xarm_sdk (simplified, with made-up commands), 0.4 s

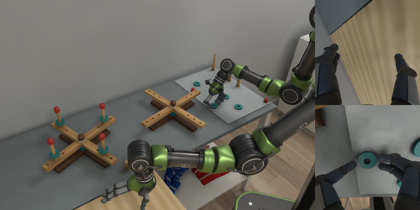R 464 -319 15, 0 0 -100, -60 -80 0, 46, tips 0 -32 130, 12 31 131, -12 31 131. L 673 472 135, 49 20 -85, -78 -33 -53, 126, tips 0 75 145, 12 -74 147, -12 -74 147. Base. Camera 398 1017 1033, 22 -76 -62, -96 -29 1
right.set_servo_cartesian([464.4, -318.6, 15.0, 179.9, -0.2, -36.7])
right.set_gripper_position(307)
right.move_thumb(0.0, -32.0, 129.6)
right.move_index(11.5, 30.5, 130.7)
right.move_middle(-11.5, 30.6, 130.6)
left.set_servo_cartesian([673.0, 471.8, 134.8, -148.1, 0.0, -67.2])
left.set_gripper_position(850)
left.move_thumb(0.0, 75.2, 145.4)
left.move_index(11.5, -74.1, 146.5)
left.move_middle(-11.5, -74.1, 146.5)
base.move(0.0, 0.0, 0.0)

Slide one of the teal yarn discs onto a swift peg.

right.set_servo_cartesian([464.6, -318.4, 11.4, 179.9, -0.1, -36.8])
right.move_thumb(0.0, -32.3, 129.7)
right.move_index(11.5, 30.6, 130.6)
right.move_middle(-11.5, 30.7, 130.5)
left.set_servo_cartesian([673.0, 471.8, 134.7, -148.1, 0.0, -67.2])
base.move(0.0, -0.1, 0.0)
